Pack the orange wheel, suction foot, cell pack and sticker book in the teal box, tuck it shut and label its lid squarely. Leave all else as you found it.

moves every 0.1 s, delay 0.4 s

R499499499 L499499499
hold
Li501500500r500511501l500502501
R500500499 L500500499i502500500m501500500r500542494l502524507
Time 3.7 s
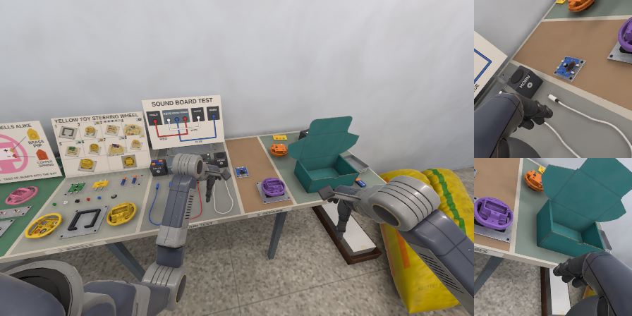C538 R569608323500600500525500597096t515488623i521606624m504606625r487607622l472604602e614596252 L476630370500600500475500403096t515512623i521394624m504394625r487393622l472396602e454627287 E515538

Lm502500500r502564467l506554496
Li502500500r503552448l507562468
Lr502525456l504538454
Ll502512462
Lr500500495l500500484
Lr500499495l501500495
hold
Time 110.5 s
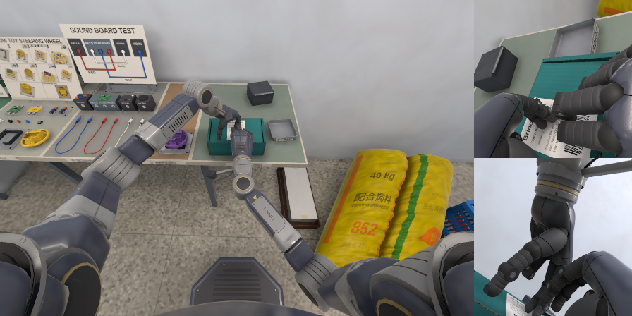C553 R499626371497553585498415553014t515533625i524561625m506561626r490541566l479539560e551630253 L491628379494600495430492429084t515503625i524404626m506403625r490460566l479461560e424589307 E500554

R529489501494495499500 L500492493498501501500
R527490501495495499500m500504500 L500493487m500503500
R524490501495496499500 L500496482m500506500
R523491502494496499500 L500498481
R524492503494495499500 L499499483m500504500
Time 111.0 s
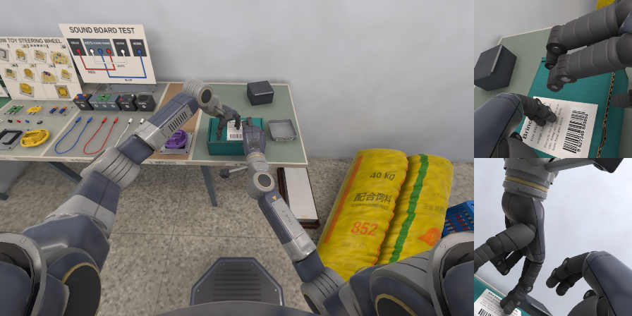C554 R511619368493560580494420560067t515506625i524588626m506587625r490541566l479539560e553630244 L490627377493600493430490430087t515503625i524404626m506397626r490460566l479461560e424589306 E500554

R527492504493494498500 L500504488e495503496
R531490505493494498500 L500509492
R533489505492493498500 L501509494
R536489505491492498500 L500508497
R537487505491492498500 L500507498
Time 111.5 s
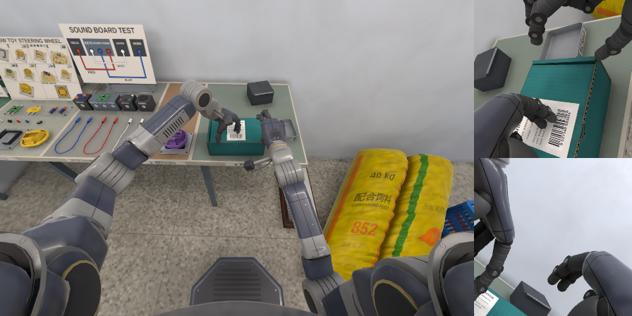C554 R527614370488570571486428568070t515504625i524589625m506590626r490541566l479539560e553630247 L490626368493599493429490430084t515503625i524404626m506403626r490460566l479461560e420592303 E500554

R534489505492493499500 L500507498499500501500
R525492504494495499500 L499502498
R512496502 L498491498m501499501
R502499499499499500500 L491480498499499500500
R500499498 L474473497502498498500
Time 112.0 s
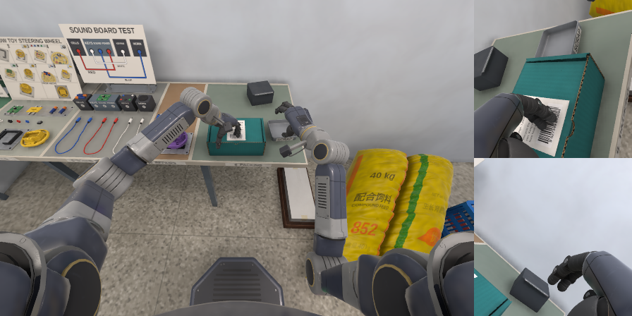C554 R546608372481580557474440576070t515504625i524589625m506590626r490541566l479539560e558628262 L490629368494600494429491430084t515503625i524404626m506404625r490460566l479461560e419594302 E500554

L457473496504497497500e470499484
L447478496505496495500e467503476
L444483496505495495500e470507471
L446486496505495496500e475508471
L452487496504496496500e480506475
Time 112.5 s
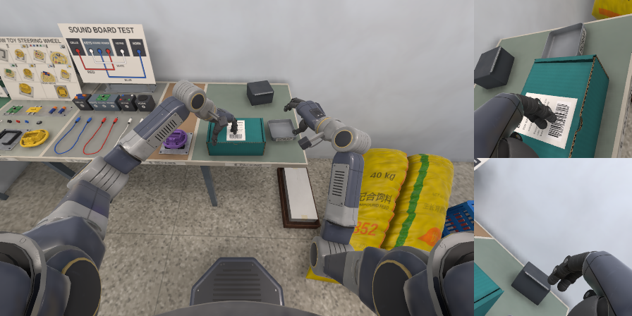C554 R549608372480582554472442577070t515504625i524589625m506590626r490541566l479539560e559627264 L482620366495600496431494428084t515503625i524404626m507403626r490460566l479461560e411592298 E500554

L460489497503497497500
L471491498503498498500
L486495498
hold
hold
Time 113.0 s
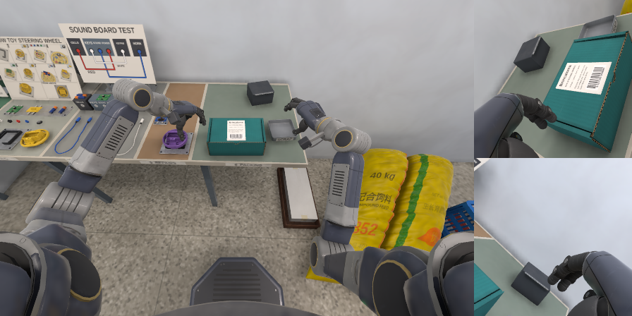C554 R549608373480582554472442577070t515504625i524589625m506590626r490541566l479539560e560627264 L452611365504600506438507422084t515503625i524404626m507403626r490460566l479461560e398596283 E500554

hold
hold
R500499498
R499499497
hold
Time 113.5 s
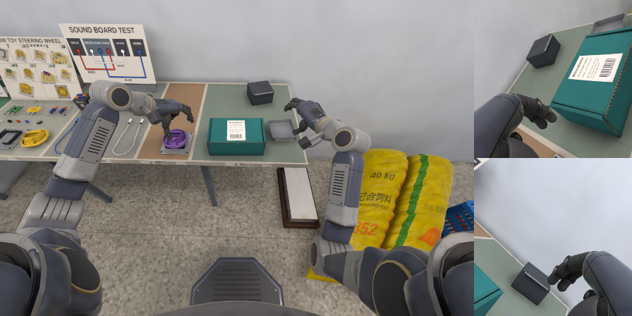C554 R549608373480582554472442577070t515504625i524589625m506590626r490541566l479539560e560627264 L449610365505600507438509422084t515503625i524404626m507403626r490460566l479461560e397596281 E500554

hold
hold
hold
hold
hold
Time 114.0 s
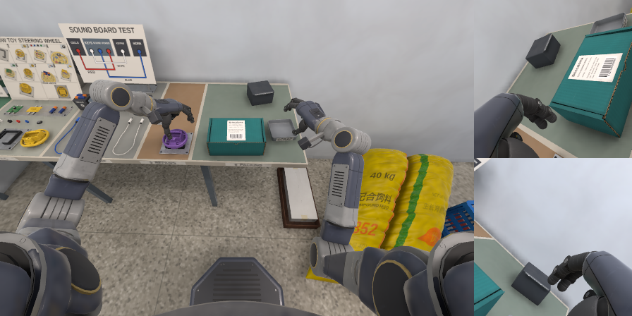C554 R549608372480582554472442577070t515504625i524589625m506590626r490541566l479539560e560627264 L449610365505600507438509422084t515503625i524404626m507403626r490460566l479461560e397596281 E500554

hold
hold
hold
hold
hold
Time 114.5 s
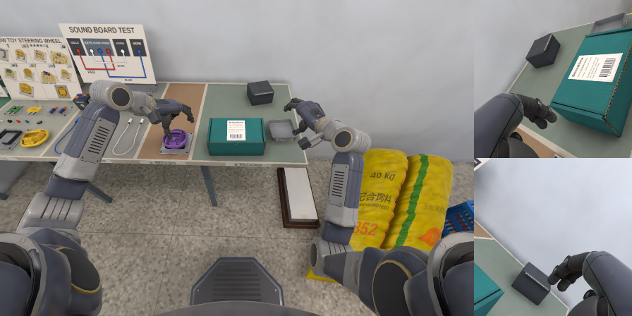C554 R549607372480582554472442577070t515504625i524589625m506590626r490541566l479539560e560627264 L449610365505600507438509422084t515503625i524404626m507403626r490460566l479461560e397596281 E500554

hold
hold
hold
hold
hold
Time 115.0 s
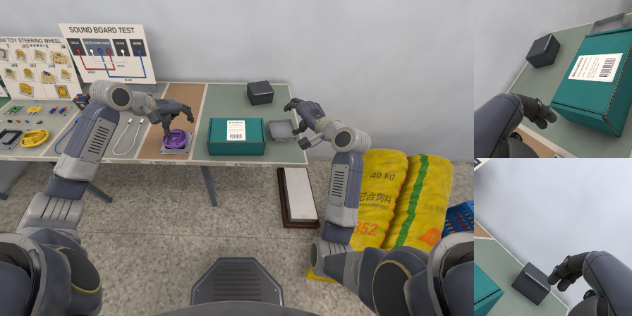C554 R549607372480582554472442577070t515504625i524589625m506590626r490541566l479539560e560627264 L449610365505600507438509422084t515503625i524404626m507403626r490460566l479461560e397596281 E500554

done
